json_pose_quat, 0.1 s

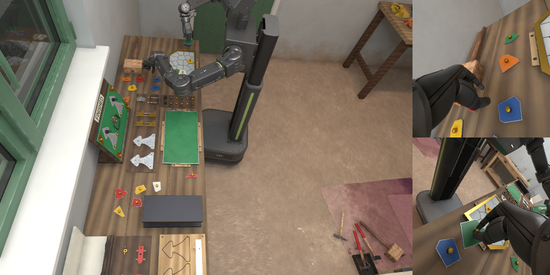R 362 -265 77, 0 0 -100, -43 90 0, 1, tips 13 29 105, 13 47 106, 6 37 54, -8 36 48, -18 35 44. L 552 86 59, -1 -1 -100, -76 65 0, 10, tips 12 -23 104, 12 -56 105, 5 -36 61, -8 -34 55, -18 -33 50. Base. Camera 205 1384 1251, -4 -58 -81, -99 -10 11
{"right": {"position": [0.362, -0.265, 0.077], "rotation": [0.001, -0.219, 0.976, 0.001], "gripper": 0.001, "thumb": [0.013, 0.029, 0.105], "index": [0.013, 0.047, 0.106], "middle": [0.006, 0.037, 0.054], "ring": [-0.008, 0.036, 0.048], "little": [-0.018, 0.035, 0.044]}, "left": {"position": [0.552, 0.086, 0.059], "rotation": [0.006, 0.420, -0.908, 0.000], "gripper": 0.010, "thumb": [0.012, -0.023, 0.104], "index": [0.012, -0.056, 0.105], "middle": [0.005, -0.036, 0.061], "ring": [-0.008, -0.034, 0.055], "little": [-0.018, -0.033, 0.050]}, "base": [0.000, 0.000, 0.000]}

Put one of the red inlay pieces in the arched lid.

{"right": {"position": [0.362, -0.265, 0.078], "rotation": [0.001, -0.219, 0.976, 0.000], "gripper": 0.000, "thumb": [0.014, 0.038, 0.102], "index": [0.015, 0.038, 0.103], "middle": [0.006, 0.037, 0.055]}, "left": {"position": [0.609, 0.115, 0.051], "rotation": [0.000, 0.554, -0.832, 0.001], "thumb": [0.013, -0.024, 0.105], "middle": [0.005, -0.036, 0.062]}}
